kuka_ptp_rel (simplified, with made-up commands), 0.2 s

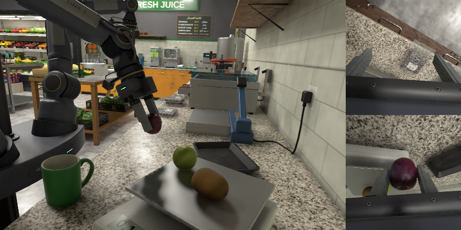R joints -32 30 -2 98 -46 49 67, 517 -54 165, 45 -8 -89, 18 98 0, 47. L joints 2 -13 -28 82 -24 98 -12, 234 493 332, 0 0 -100, -41 91 0, 110. Torso joints 528. Camera 674 -585 341, -18 95 -26, 98 20 4

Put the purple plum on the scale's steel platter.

R: PTP_REL {A1 5.20, A2 -3.05, A3 -0.31, A4 -0.86, A5 1.99, A6 -0.38, A7 -7.63}
R: GRIP(44.7)
